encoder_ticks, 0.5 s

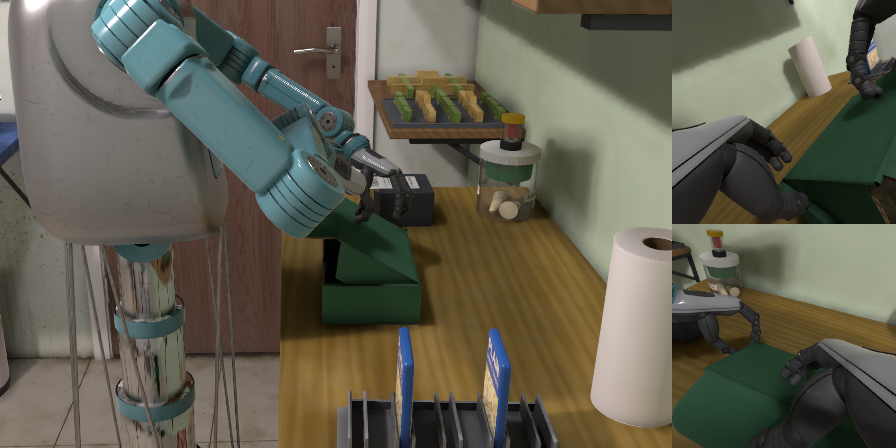R joints 45 27 -81 119 18 -76 112, 349 21 167, -9 52 -85, 96 -18 -22, 73, tips 15 2 125, 22 90 125, 4 91 125. L joints 47 44 -78 88 82 -16 -7, 469 119 113, 3 -38 -93, -77 59 -26, 40, tips 15 -19 124, 21 -74 125, 4 -74 125. Torso joints 547. Base. Camera 62 -1384 702, 19 91 -37, 98 -20 1
2556,2354,1121,3404,2251,1181,3322,73,15,2,125,22,90,125,4,91,125,2579,2553,1156,3047,2978,1860,1971,40,15,-19,124,21,-74,125,4,-74,125,547,0,0,2048

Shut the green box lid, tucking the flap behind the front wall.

2530,2347,1089,3409,2144,1174,3339,73,15,2,125,22,90,125,4,91,125,2600,2378,1247,2711,3276,1629,1552,42,15,-18,124,21,-75,125,4,-75,125,547,0,0,2048
